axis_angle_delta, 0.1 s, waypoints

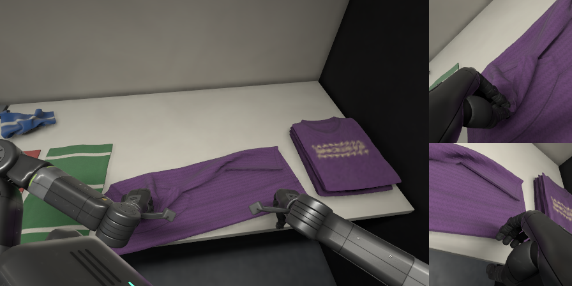R 424 -286 882, -7 0 -100, 100 0 -7, 41, tips 15 18 124, 21 75 125, 4 75 125, -12 76 121, -27 77 109. L 390 97 863, 5 1 -100, -96 -27 -5, 0, tips 14 -41 125, 22 -52 126, 3 -51 125, -13 -47 122, -27 -49 109. Base. Camera 112 -145 1525, 66 10 -75, 14 -99 0

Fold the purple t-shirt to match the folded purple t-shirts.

right position: 0.0 0.0 0.0
left position: -0.2 -0.1 -0.7; rotation: -0.47 -0.88 0.08 0.1; thumb: 0.5 -3.7 -2.0; index: -0.3 2.3 -1.1; middle: 0.2 1.0 -0.5
